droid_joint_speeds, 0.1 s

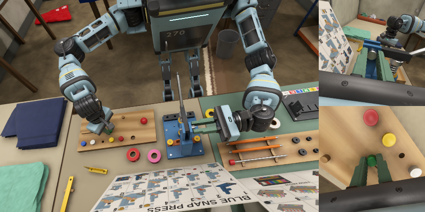R joints 99 65 -76 91 -96 85 -35, 520 -431 34, 2 5 -100, 87 -50 -1, 18. L joints 92 7 -47 52 -53 61 -77, 647 -74 214, -1 -100 -2, -100 1 0, 18. Torso joints 397. Base. Camera 874 -173 734, -54 -2 -84, 11 99 -9

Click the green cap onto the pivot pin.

[0.18, -0.01, 0.10, 0.08, 0.07, 0.28, 0.08, 0.91, 0.00, 0.01, 0.00, 0.01, 0.00, 0.00, 0.00, 0.91, 0.000, 0.000, 0.000, 0.00]
